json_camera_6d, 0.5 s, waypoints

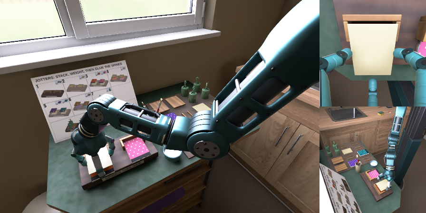R -209 194 549, 2 81 58, 100 0 -4, 84, tips 0 -52 153, 45 26 153, -40 23 152. Base. Camera 551, -2 -81 -59
{"arm": {"position": [-0.209, 0.194, 0.549], "rotation": [0.032, -0.584, 0.811, 0.999, 0.001, -0.039], "gripper": 0.084, "thumb": [0.000, -0.052, 0.153], "index": [0.045, 0.026, 0.153], "middle": [-0.040, 0.023, 0.152]}, "base": [0.000, 0.000, 0.000]}

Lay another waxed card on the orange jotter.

{"arm": {"position": [-0.210, 0.217, 0.565], "rotation": [0.032, -0.584, 0.811, 0.999, 0.002, -0.038], "gripper": 0.086, "thumb": [0.000, -0.054, 0.153], "index": [0.047, 0.027, 0.153], "middle": [-0.041, 0.023, 0.152]}, "base": [0.000, 0.000, 0.000]}
